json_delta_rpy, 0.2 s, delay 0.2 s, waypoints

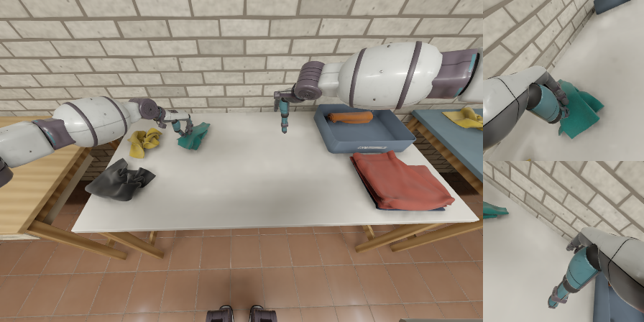R 778 -169 1001, 0 1 -100, 99 13 0, 85, tips 21 -14 152, 22 129 153, 8 54 93. L 835 288 863, 6 -4 -100, -78 62 -8, 6, tips 21 -45 153, 30 -71 155, 6 -72 155. Base. Head 0 52. Camera 165 0 1482, 62 0 -79, 0 -100 0

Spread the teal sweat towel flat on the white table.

{"right": {"position": {"x": -0.3, "y": 0.2, "z": 0.4}, "rotation": {"roll": -0.1, "pitch": -0.5, "yaw": 0.0}, "thumb": {"thumb_x": -0.2, "thumb_y": -0.1, "thumb_z": 0.1}, "index": {"index_x": -0.7, "index_y": -0.2, "index_z": -0.3}, "middle": {"middle_x": 0.0, "middle_y": 0.0, "middle_z": -0.1}}, "left": {"position": {"x": -0.4, "y": -1.6, "z": -6.8}, "rotation": {"roll": -1.0, "pitch": -1.2, "yaw": 7.6}, "grip": 0.13, "thumb": {"thumb_x": -0.1, "thumb_y": 5.7, "thumb_z": 0.0}, "index": {"index_x": 0.2, "index_y": -5.7, "index_z": 0.0}, "middle": {"middle_x": 0.0, "middle_y": -5.6, "middle_z": -0.1}}, "base": {"forward": 0.0, "left": 0.3, "turn_left": 0.0}, "head": {"pan": 0.9, "tilt": -0.1}}
